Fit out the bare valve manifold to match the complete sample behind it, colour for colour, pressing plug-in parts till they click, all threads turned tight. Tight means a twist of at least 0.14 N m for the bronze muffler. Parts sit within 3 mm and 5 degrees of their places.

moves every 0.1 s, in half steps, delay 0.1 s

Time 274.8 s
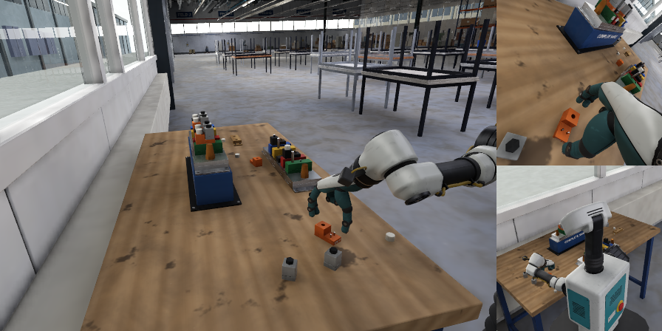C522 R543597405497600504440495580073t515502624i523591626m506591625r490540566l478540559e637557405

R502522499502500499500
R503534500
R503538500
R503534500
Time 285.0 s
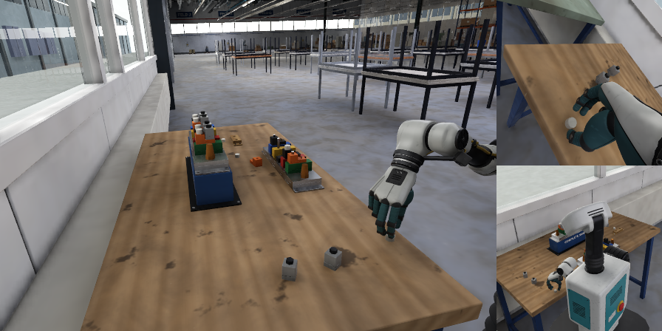C522 R579603401500600500426500433033t515523625i524571625m506571625r490540566l479539560e670577437

R502514499
hold
hold
hold
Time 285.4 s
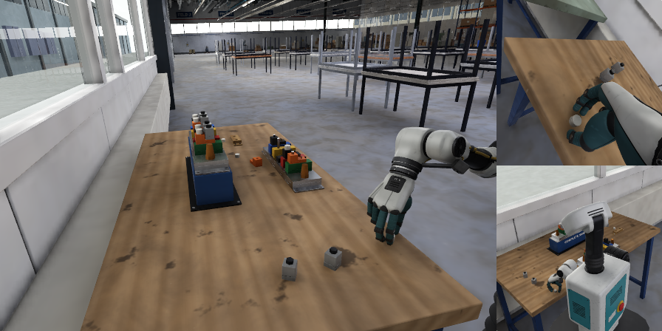C522 R579606402500600500426500433033t515523625i524571625m506571625r490540566l479539560e670577437

Rt500507500i500495500m500495500
hold
Rt500507500i500495500m500495500
Rt500506500i500495500m500495500
Rt500505500i500495500m500495500
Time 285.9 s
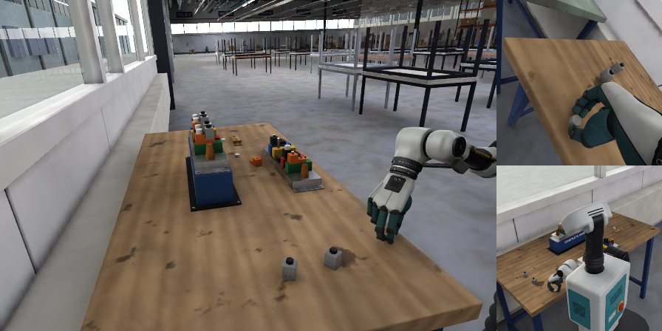C522 R579606402500600500426500433020t515530625i524565625m506566625r490540566l479539560e670577437

Rt500506500i500495500m500495500
Rt500501499i500494500m500495500
Rt501510496i499496498m500496498r500500499l500500499
Rt502520493i498492497m500493496r500500497l500500497
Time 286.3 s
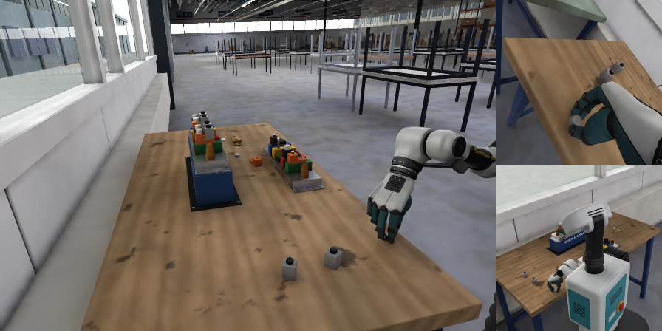C522 R579606402500600500426500433014t515532625i524560626m506561626r490540566l479539560e670577437

Rt503529489i498490496m500490495l501500497
Rt502526490i498489496m500489495r500500497
R502496499i498487495r500500497l501501497
R502492499m499488494r500500497
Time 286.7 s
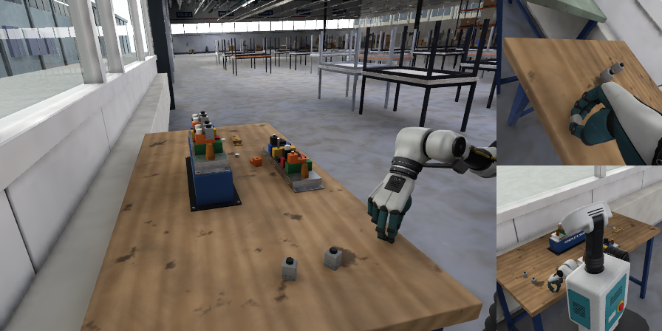C522 R579606402500600500426500433011t516535624i524561625m506562625r490540563l479539557e670577437

R500476500t502524490r500500497l500500498
R496458505500502500500r500500497l500500498
R484444529500506500500
R473442557500510500500i498488496r500501498l500501498
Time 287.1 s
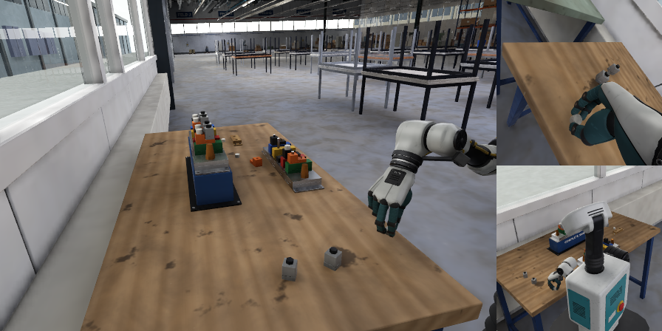C522 R579601403500600500425500434011t516535624i524561625m505561625r491540559l479540554e669576437

R461446581500514500500
R454452593499516498500
R451456598500516500500r499501499l500501499
R451458598500516500500
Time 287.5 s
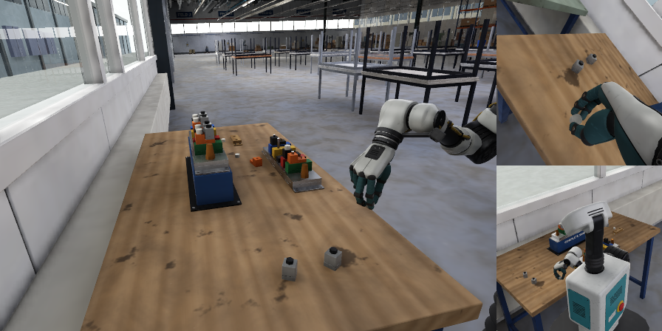C522 R571591419501600500419501441010t516536624i524561625m505561625r491541558l479541552e661570456

R452460597500518500500
R452464597500518500500t501523490i497487495r500501499
R451466598500518500500
R450468601501518502500
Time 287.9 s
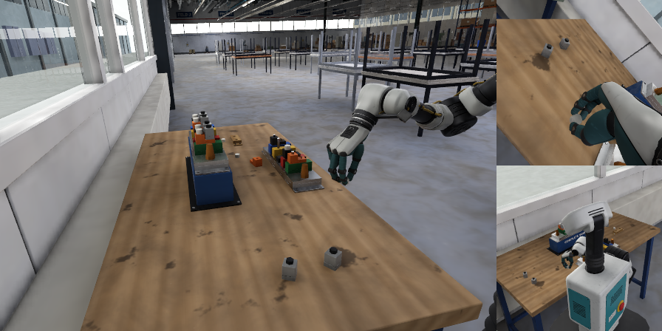C522 R561584439501600500413501451010t516536624i524561625m505561625r490542557l478542551e654556477

R450470601501516502500
R450472601501516502500
R450472601500518500500
R452474600500518500500
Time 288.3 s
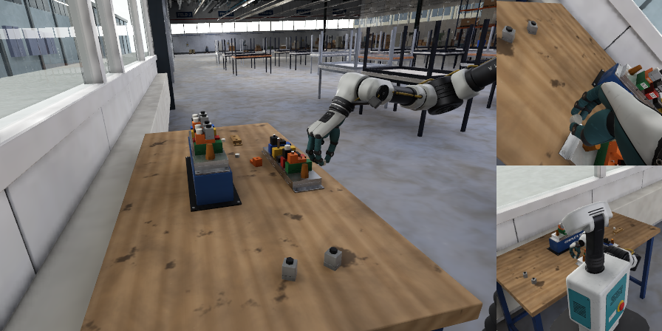C522 R550579460501600500408501462011t515535624i524561625m505561625r490542556l478542551e650543489

R449476602501518502500
R450480601501518502500
R454488593501516502500
R458496585501514502500
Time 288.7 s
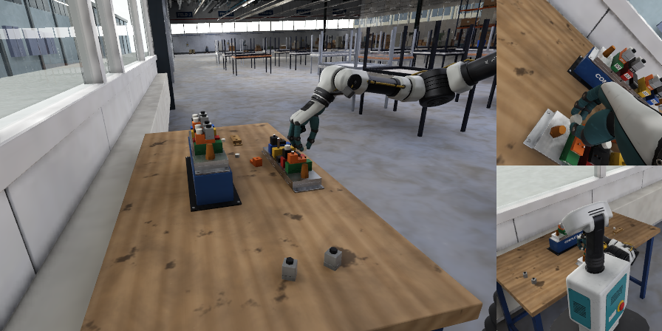C522 R540575480501600500404500474011t515535624i524561625m505561625r490542556l478542551e644536490

R472510556500510500500
R487520529502506499500
R498518507
R501506502
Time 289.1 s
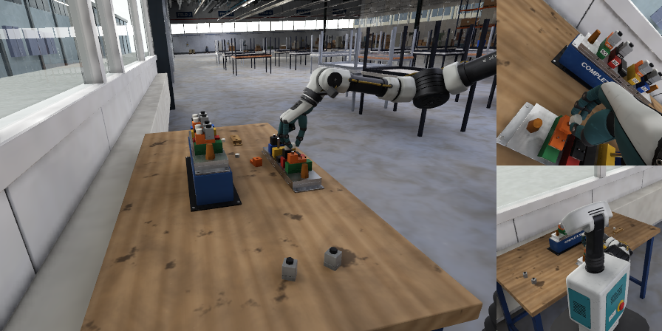C522 R535578491501600499402501480011t515535624i524561625m505561625r490542556l478542551e637536484

R503496498501500502500
R503496498
hold
R503500498
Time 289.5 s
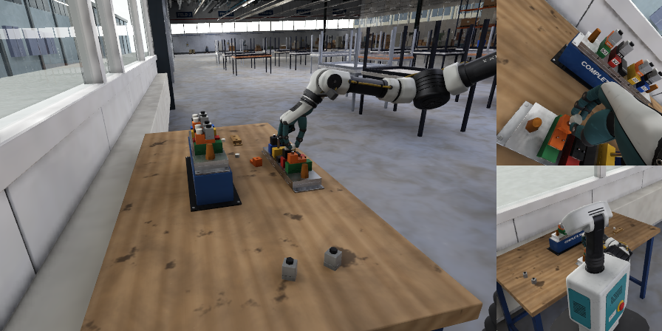C522 R534578491501600500402500480011t515535624i524561625m505561625r490542556l478542551e637536484

R506502498498500501500
R508506497496500501500
R507506500
R504506499
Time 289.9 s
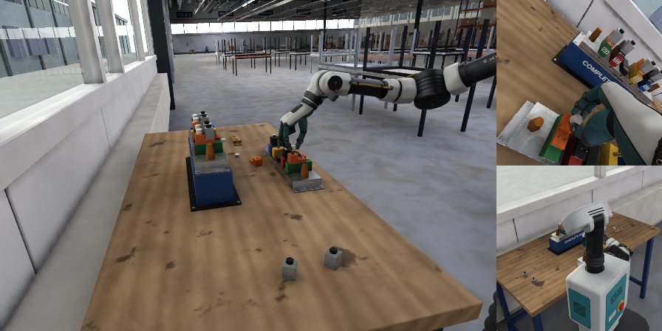C522 R535580491500600498402500480011t515535624i524561625m505561625r490542556l478542551e637537484

R502506499
R502506496
R503504498
R503502498
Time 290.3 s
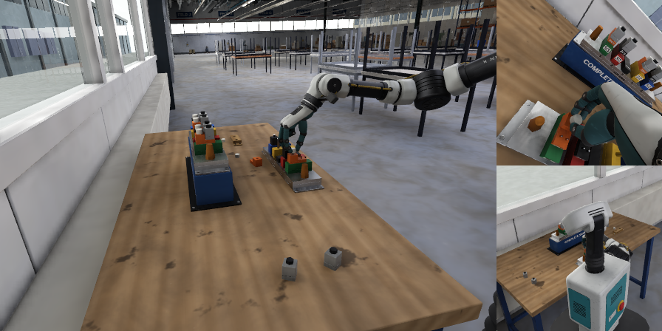C522 R535582491500600498402500480011t515535624i524561625m505561625r490542556l478542551e637537484

hold
hold
hold
Rt501512497i499493498m501494498
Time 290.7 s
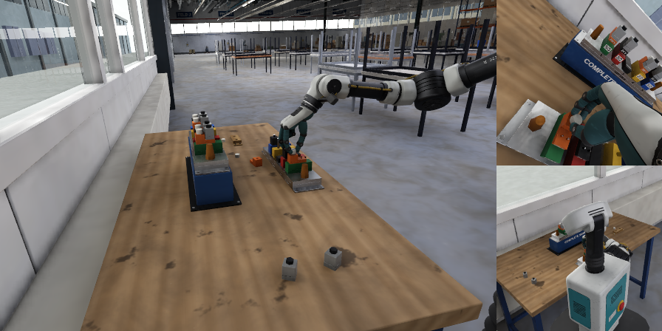C522 R535582491500600498402500480011t515535624i524561625m505561625r490542556l478542551e637537484

Rt500501500i500499500m500499500
Rt500498500i500502500m500502500
Rt500497500i500505500m499504500
Rt500497500m500504500
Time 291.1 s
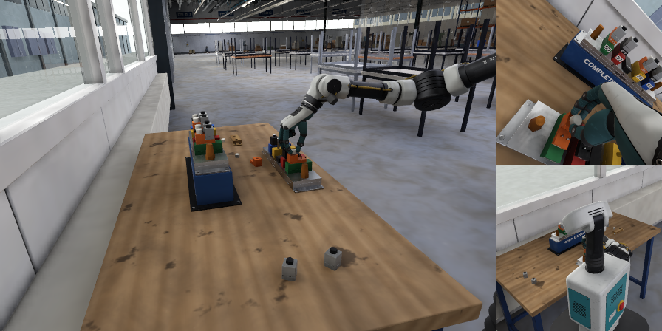C522 R535582491500600498402500480014t515533625i524562626m505563625r490542556l478542551e637537484

Rt500498500i500503500m500503500
Rt500497500m501500500r500498503l500499503
Rt500497500m501500500r500498506
Rr500500505l501497504
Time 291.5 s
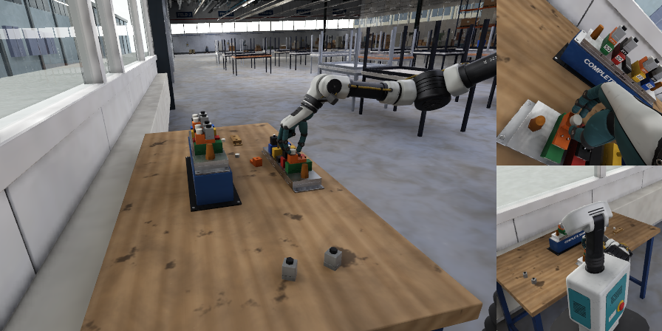C522 R535582491500600498402500480021t515529624i524566625m505566625r490541558l478541553e637537484

Rr500500503l501499504
R503492498503500500500r500500502l500499504
R503486498r500500502
R500480497504500502500r500500502l500500502
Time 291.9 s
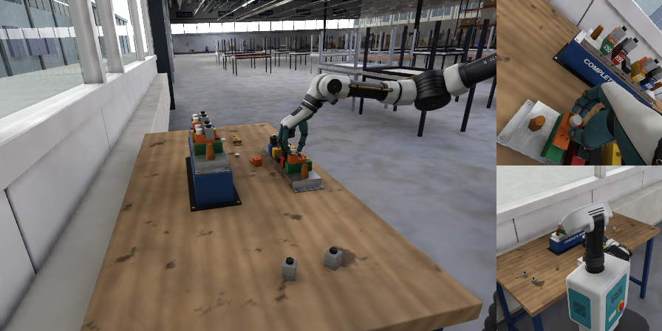C522 R535582491500600499402500480023t515528624i524566625m506566625r490540563l478539558e637537484

R496478498503500500500r500500502
R488480497r500500502
R477486492
R474494492
